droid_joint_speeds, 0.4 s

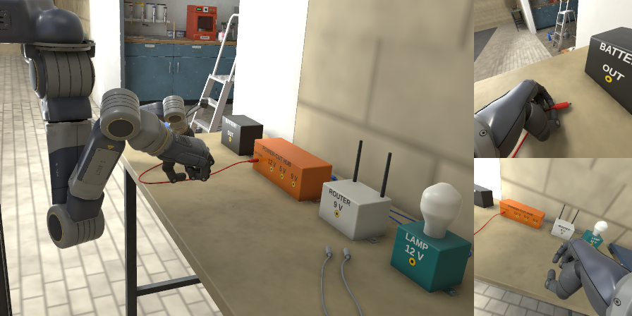R joints 79 14 -11 132 64 -115 -13, 309 -329 151, 22 32 -92, 97 -9 21, 6, tips 17 32 107, 18 62 108, 7 44 74, -10 40 66, -21 39 60. L joints 31 27 -53 91 -22 -96 113, 545 266 6, 46 -3 -89, -6 -100 0, 0, tips 18 -36 106, 19 -53 107, 6 -44 69, -10 -40 61, -21 -40 55. Torso joints 590. Base. Camera -1 -1150 499, 43 85 -32, 90 -43 7

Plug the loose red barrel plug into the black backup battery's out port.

[0.00, 0.00, 0.00, 0.00, 0.00, 0.00, 0.00, 0.94, 0.000, 0.000, 0.000, 0.000, 0.000, 0.000, 0.000, 0.000, 0.000, 0.000, 0.000, 0.000, 0.000, 0.000, 0.000, -0.03, 0.18, 0.03, 0.16, 0.12, -0.27, -0.10, 1.00, 0.000, 0.000, 0.000, 0.000, 0.000, 0.000, 0.000, 0.000, 0.000, 0.000, -0.002, -0.002, 0.000, 0.000, 0.000, 0.000, 0.000, 0.000, 0.000]
